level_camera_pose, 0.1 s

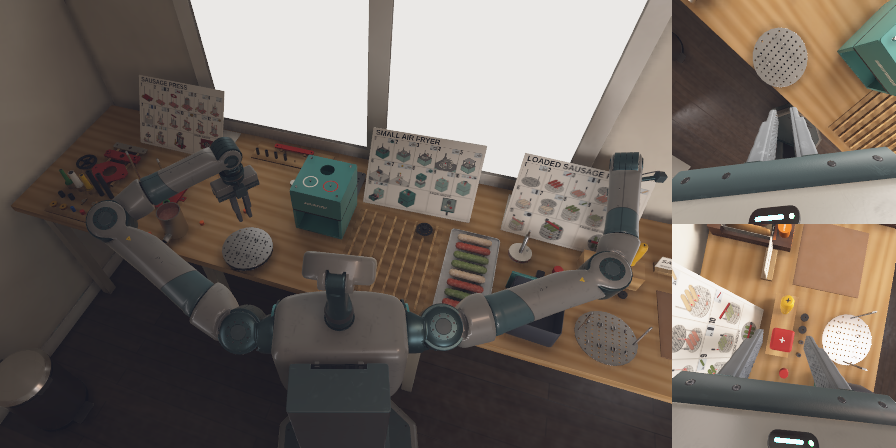R 844 1187 907, 34 93 -11, -29 -1 -96, 68. L -330 1128 947, 0 100 0, 84 0 54, 21. Base. Camera 1446, -3 78 62, 100 4 0
R711797477534593489471499404068 L418782487500600500584500554021 B500500500

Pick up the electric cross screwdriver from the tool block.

R714797476535593487467500405068
